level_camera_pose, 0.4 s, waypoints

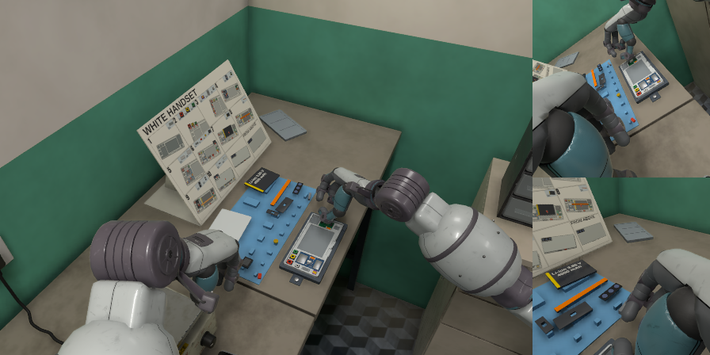R 133 752 750, -55 83 7, 0 -8 100, 11, tips 24 36 133, 26 81 135, 9 54 92. L -84 632 424, 0 100 0, -45 0 -89, 30, tips 21 -33 153, 30 -83 155, 6 -83 154. Base. Camera 786, 0 66 75, 100 0 0
R533688437445583507500492600011t500500500i500500500m500500500 L479658356500600500455500411030t500500500i500500500m500500500 B500500500

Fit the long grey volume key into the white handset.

R533689452435573521532501595011i500501500
